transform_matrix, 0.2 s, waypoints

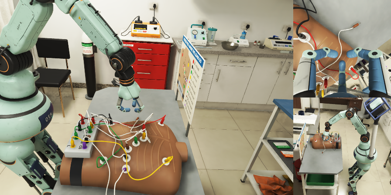R 520 -103 142, 18 15 -97, 93 30 21, 25, tips 0 -20 132, 18 11 133, -18 10 133. Base. Camera 538 -828 631, 5 86 -50, 100 -2 6
matrix: -0.324 0.930 0.175 0.520 0.942 0.300 0.149 -0.103 0.086 0.213 -0.973 0.142; gripper: 0.025; thumb: 0.000 -0.020 0.132; index: 0.018 0.011 0.133; middle: -0.018 0.010 0.133
base: 0.000 0.000 0.000

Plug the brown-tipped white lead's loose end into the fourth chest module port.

matrix: -0.286 0.945 0.156 0.527 0.912 0.218 0.348 -0.060 0.295 0.242 -0.924 0.110; middle: -0.017 0.010 0.133
base: 0.000 0.000 0.001
